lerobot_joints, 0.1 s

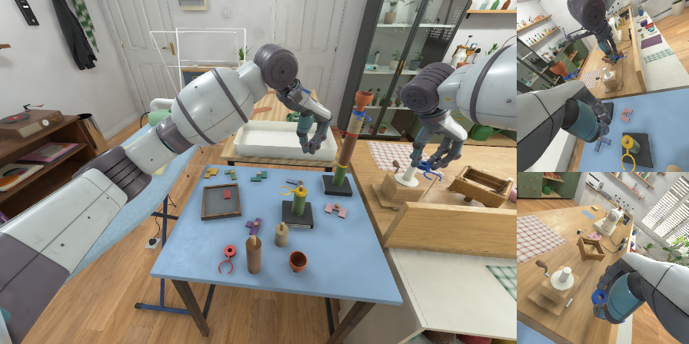R joints 139 34 -120 81 -102 93 -62, 871 -305 1029, -1 0 -100, 26 -97 0, 30, tips 22 32 153, 34 83 155, 9 81 154. L joints 97 33 -50 99 71 -82 5, 776 45 1073, -1 0 -100, -65 76 1, 0, tips 22 -50 153, 34 -64 154, 9 -64 154. Torso joints 424. Head 18 38. Camera 223 26 1389, 75 24 -61, 31 -95 0
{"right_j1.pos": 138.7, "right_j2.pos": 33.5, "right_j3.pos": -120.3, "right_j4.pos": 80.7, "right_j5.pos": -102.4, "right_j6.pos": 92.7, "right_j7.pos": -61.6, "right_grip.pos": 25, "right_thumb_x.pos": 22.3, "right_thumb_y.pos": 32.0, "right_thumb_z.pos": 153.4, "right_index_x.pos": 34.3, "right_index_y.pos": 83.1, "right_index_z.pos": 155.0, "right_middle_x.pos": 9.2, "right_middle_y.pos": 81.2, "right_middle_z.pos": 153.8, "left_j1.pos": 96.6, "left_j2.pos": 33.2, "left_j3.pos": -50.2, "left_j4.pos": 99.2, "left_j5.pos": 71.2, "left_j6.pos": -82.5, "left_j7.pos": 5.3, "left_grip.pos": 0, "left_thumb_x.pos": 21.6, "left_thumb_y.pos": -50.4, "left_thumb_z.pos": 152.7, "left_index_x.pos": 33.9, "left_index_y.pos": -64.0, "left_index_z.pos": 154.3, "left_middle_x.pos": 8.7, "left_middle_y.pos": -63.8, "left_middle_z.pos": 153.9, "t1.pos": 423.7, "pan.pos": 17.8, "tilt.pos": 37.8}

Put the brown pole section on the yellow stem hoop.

{"right_j1.pos": 138.8, "right_j2.pos": 33.5, "right_j3.pos": -120.3, "right_j4.pos": 80.7, "right_j5.pos": -102.4, "right_j6.pos": 92.7, "right_j7.pos": -61.5, "right_grip.pos": 12, "right_thumb_x.pos": 23.7, "right_thumb_y.pos": 44.0, "right_thumb_z.pos": 151.0, "right_index_x.pos": 33.3, "right_index_y.pos": 76.2, "right_index_z.pos": 153.2, "right_middle_x.pos": 9.0, "right_middle_y.pos": 77.2, "right_middle_z.pos": 152.3, "left_j1.pos": 95.7, "left_j2.pos": 34.2, "left_j3.pos": -50.0, "left_j4.pos": 101.0, "left_j5.pos": 71.3, "left_j6.pos": -82.3, "left_j7.pos": 5.7, "left_grip.pos": 0, "left_thumb_x.pos": 21.6, "left_thumb_y.pos": -48.4, "left_thumb_z.pos": 153.2, "left_index_x.pos": 33.9, "left_index_y.pos": -67.5, "left_index_z.pos": 154.8, "left_middle_x.pos": 8.7, "left_middle_y.pos": -67.8, "left_middle_z.pos": 154.4, "t1.pos": 423.7, "pan.pos": 17.8, "tilt.pos": 37.8}
